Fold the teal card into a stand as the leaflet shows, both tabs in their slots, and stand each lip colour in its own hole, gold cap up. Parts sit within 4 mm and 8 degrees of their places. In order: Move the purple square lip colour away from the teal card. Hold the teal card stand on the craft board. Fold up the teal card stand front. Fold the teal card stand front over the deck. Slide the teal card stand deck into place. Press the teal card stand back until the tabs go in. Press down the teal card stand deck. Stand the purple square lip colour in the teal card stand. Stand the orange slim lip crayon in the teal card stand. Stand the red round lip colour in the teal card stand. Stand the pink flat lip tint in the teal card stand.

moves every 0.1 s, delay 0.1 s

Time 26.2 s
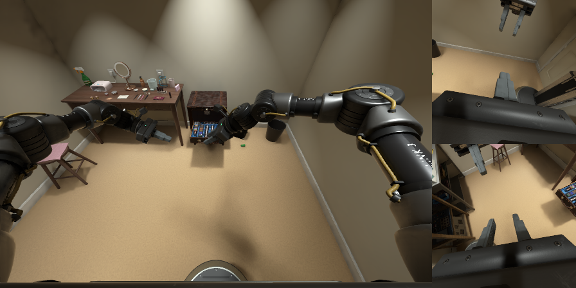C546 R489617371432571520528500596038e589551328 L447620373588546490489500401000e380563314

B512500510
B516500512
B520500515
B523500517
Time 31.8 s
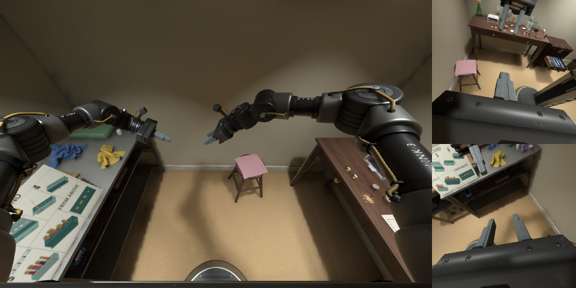C546 R489618370432571519527500596038e589551326 L447621372588546490489500401000e380563313

B518500511
B514500511
B511500509
B508500507
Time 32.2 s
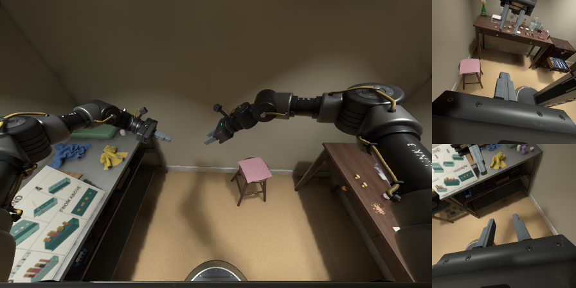C546 R489618370432571519528500596038e588551326 L447621373588546490489500401000e380563313

B505500505
B503500504
B504500508
B508500515
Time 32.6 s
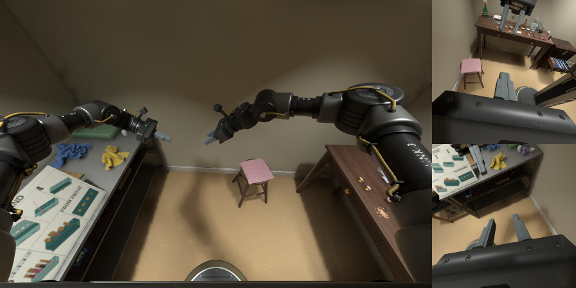C546 R489618370432571519528500596038e588551326 L447621373588546490489500401000e380563313

B513500523
L497502502 B519501530
R497502503 B524501537
B529501543
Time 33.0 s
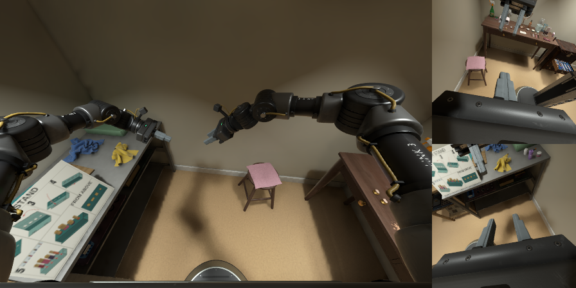C546 R489617371432571520528500596038e590551324 L447621373588546490489500401000e381563315

L499500500 B533501548
R500500500 B537502556
B541502564
R497500500 B543503569
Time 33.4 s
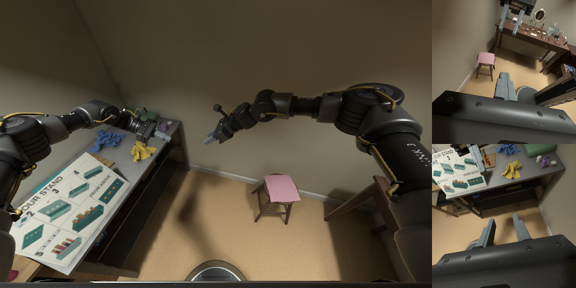C546 R489618371432571519527500596038e588551327 L447620373588546490489500401000e379563313

L497501501 B546503573
B548503577
R499500500 B551504579
B552504583
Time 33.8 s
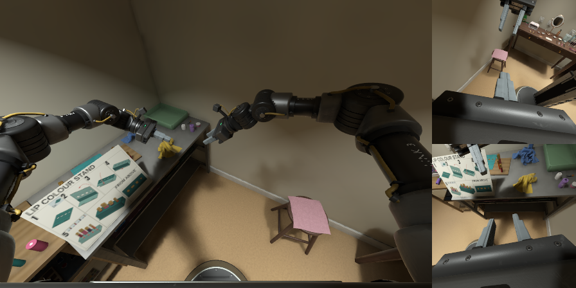C546 R489618370432571519528500596038e588551326 L447621372588546490489500401000e379563313

B552504583
B552504584
B552505583
B552504582
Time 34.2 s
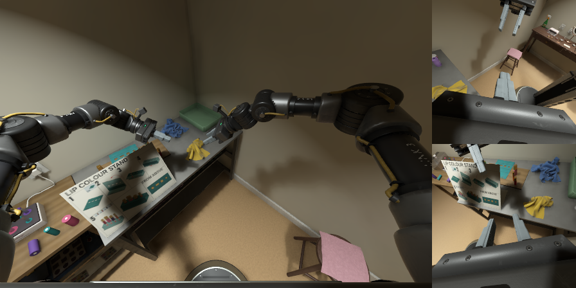C546 R488618370432571519527500596038e588551326 L447621372588546490489500401000e379563313

B551504579
L500500499 B548504576
B545504573
B543504568
